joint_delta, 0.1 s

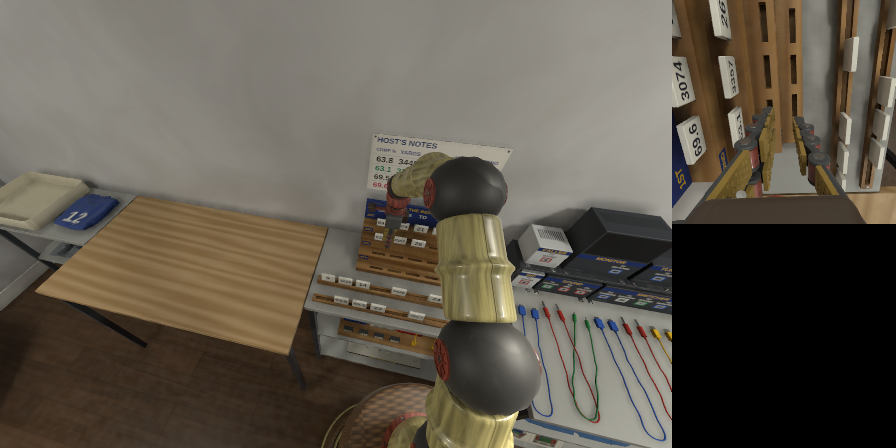R joints 6 27 27 80 -1 45 102, 671 -67 197, 2 -1 -100, -95 30 -2, 20. Torso joints 281. Base. Camera 59 184 991, 67 -5 -74, -8 -100 0

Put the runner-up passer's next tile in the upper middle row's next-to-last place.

R452485513522503481546500 B500500500
